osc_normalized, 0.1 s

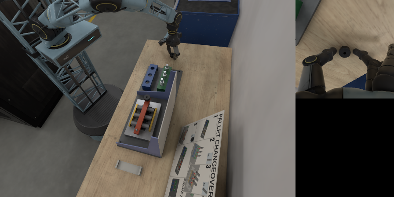R 573 480 21, 0 0 -100, -88 48 0, 50, tips 0 -37 176, 30 124 157, 0 36 178, -30 124 157. Camera 1067 -304 849, -41 38 -83, 79 61 -11

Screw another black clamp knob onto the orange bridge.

[0.000, 0.001, -0.006, 0.000, 0.000, 0.000, 0.55, 0.000, 0.021, 0.000, 0.000, 0.000, 0.000, 0.000, -0.021, 0.000, 0.000, 0.000, 0.000]
